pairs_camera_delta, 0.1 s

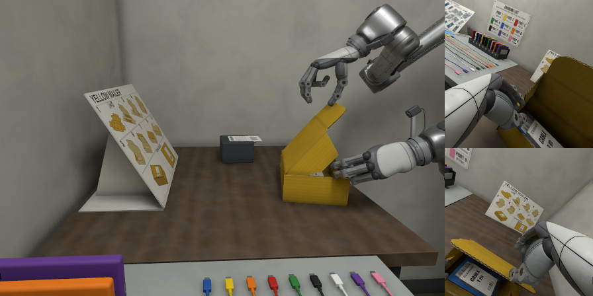R 264 -131 799, -14 95 28, -97 -19 13, 41, tips 14 22 133, 26 79 135, 7 80 135, -11 43 71. L 281 49 708, -61 31 73, 72 -17 68, 13, tips 16 -35 134, 26 -66 135, 7 -64 135, -11 -43 71. Base. Camera 315, 1 -97 -26

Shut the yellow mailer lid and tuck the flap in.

R: position x=+14 y=+11 z=+0 grip=+2 thumb thumb_x=+0 thumb_y=-2 thumb_z=+0 index index_x=+0 index_y=+0 index_z=+0 middle middle_x=+0 middle_y=+0 middle_z=+1 ring ring_x=+0 ring_y=+0 ring_z=+0 | L: position x=-1 y=+4 z=+1 rotation rx=+0.1 ry=+0.1 rz=-0.5 grip=+4 thumb thumb_x=+0 thumb_y=+0 thumb_z=+0 index index_x=+0 index_y=+0 index_z=+0 middle middle_x=+0 middle_y=-7 middle_z=+3 ring ring_x=+0 ring_y=+0 ring_z=+0
